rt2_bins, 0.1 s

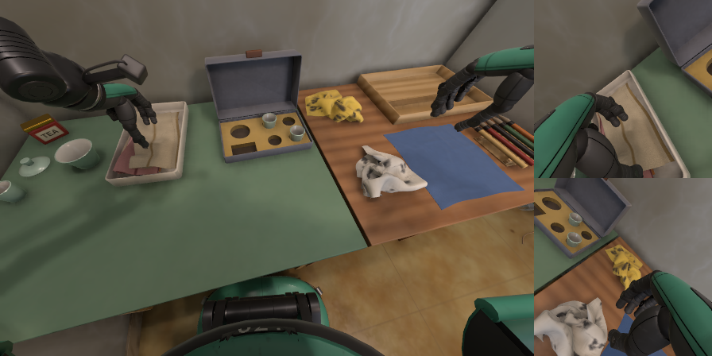R 433 -372 208, 0 0 -100, 93 37 0, 30, tips 15 24 124, 21 69 126, 4 70 125, -13 70 121, -28 72 109. L 514 248 127, 0 0 -100, -99 -13 0, 63, tips 15 -8 124, 24 -85 125, 6 -85 126, -10 -40 66, -22 -39 59. Base. Head -4 44. Camera 181 -6 423, 53 -5 -85, -7 -100 2

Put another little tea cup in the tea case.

0 128 128 128 128 128 128 174 128 128 128 128 128 128 128 128 128 128 128 128 128 128 128 124 145 128 129 128 133 88 128 128 128 128 128 128 128 128 128 128 128 128 128 128 128 128 128 128 128 128
